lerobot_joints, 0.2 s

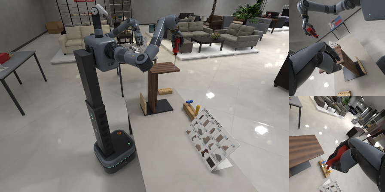R joints -2 87 38 115 91 -86 17, 481 -434 1475, 3 1 -100, 99 12 3, 35, tips 17 24 123, 26 75 124, 6 76 124, -15 70 121. L joints 61 53 -30 111 117 -86 -34, 469 39 1397, -4 -11 -99, 27 96 -12, 11, tips 17 -33 124, 25 -60 125, 6 -60 125, -14 -60 120. Torso joints 918. Base. Camera -471 -1195 1799, 53 64 -56, 77 -64 -1
{"right_j1.pos": -2.4, "right_j2.pos": 86.8, "right_j3.pos": 37.8, "right_j4.pos": 115.2, "right_j5.pos": 91.4, "right_j6.pos": -86.3, "right_j7.pos": 17.3, "right_grip.pos": 37, "right_thumb_x.pos": 16.9, "right_thumb_y.pos": 24.0, "right_thumb_z.pos": 123.5, "right_index_x.pos": 26.1, "right_index_y.pos": 75.4, "right_index_z.pos": 124.3, "right_middle_x.pos": 5.6, "right_middle_y.pos": 76.2, "right_middle_z.pos": 124.3, "right_ring_x.pos": -14.7, "right_ring_y.pos": 70.2, "right_ring_z.pos": 121.1, "left_j1.pos": 61.3, "left_j2.pos": 53.0, "left_j3.pos": -30.0, "left_j4.pos": 111.4, "left_j5.pos": 116.7, "left_j6.pos": -85.8, "left_j7.pos": -34.2, "left_grip.pos": 11, "left_thumb_x.pos": 17.1, "left_thumb_y.pos": -32.6, "left_thumb_z.pos": 124.1, "left_index_x.pos": 24.7, "left_index_y.pos": -60.1, "left_index_z.pos": 124.6, "left_middle_x.pos": 5.6, "left_middle_y.pos": -59.8, "left_middle_z.pos": 124.6, "left_ring_x.pos": -13.8, "left_ring_y.pos": -60.3, "left_ring_z.pos": 120.5, "t1.pos": 917.9, "forward.pos": 0.0, "left.pos": 0.0, "turn_left.pos": 0.0}

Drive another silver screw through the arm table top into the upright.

{"right_j1.pos": -0.7, "right_j2.pos": 85.3, "right_j3.pos": 38.2, "right_j4.pos": 115.5, "right_j5.pos": 96.3, "right_j6.pos": -87.4, "right_j7.pos": 10.4, "right_grip.pos": 21, "right_thumb_x.pos": 24.4, "right_thumb_y.pos": 68.0, "right_thumb_z.pos": 103.3, "right_index_x.pos": 24.2, "right_index_y.pos": 46.4, "right_index_z.pos": 115.5, "right_middle_x.pos": 5.6, "right_middle_y.pos": 58.7, "right_middle_z.pos": 119.0, "right_ring_x.pos": -14.7, "right_ring_y.pos": 70.1, "right_ring_z.pos": 121.0, "left_j1.pos": 62.1, "left_j2.pos": 49.2, "left_j3.pos": -33.0, "left_j4.pos": 110.1, "left_j5.pos": 114.1, "left_j6.pos": -84.7, "left_j7.pos": -35.2, "left_grip.pos": 11, "left_thumb_x.pos": 17.1, "left_thumb_y.pos": -32.9, "left_thumb_z.pos": 124.0, "left_index_x.pos": 24.3, "left_index_y.pos": -60.8, "left_index_z.pos": 124.9, "left_middle_x.pos": 5.6, "left_middle_y.pos": -60.0, "left_middle_z.pos": 124.7, "left_ring_x.pos": -14.1, "left_ring_y.pos": -60.2, "left_ring_z.pos": 120.5, "t1.pos": 918.0, "forward.pos": 0.1, "left.pos": 0.0, "turn_left.pos": 0.0}
